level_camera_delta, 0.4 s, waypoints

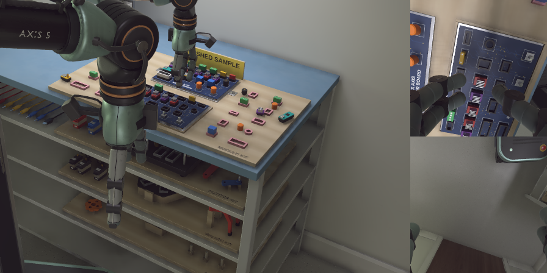R -85 515 641, 0 100 0, 8 0 100, 126, tips 0 -75 146, 12 74 147, -12 74 147. L -16 695 1321, 0 100 0, -33 0 -94, 28, tips 0 23 145, 12 -22 146, -12 -22 147. Base. Camera 1584, 4 55 83, 100 -6 0

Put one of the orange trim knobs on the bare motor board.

R503501500500500500500 L501501499500500500499t500501500i500500500m500500500 B590455534
